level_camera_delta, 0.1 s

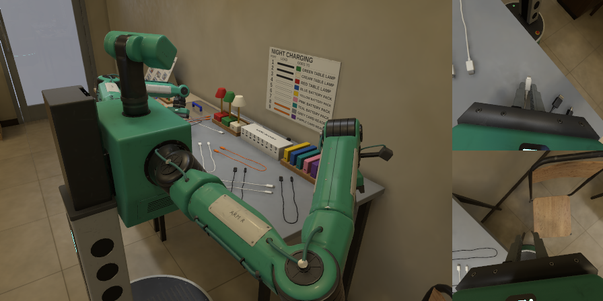R 323 506 691, 25 97 0, -2 0 -100, 25. L -260 678 1565, -14 86 -49, -97 -1 26, 12. Base. Camera 723, 0 45 89, 100 -1 0

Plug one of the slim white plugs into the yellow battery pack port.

R500500500 L515471505500487500488 B500500500
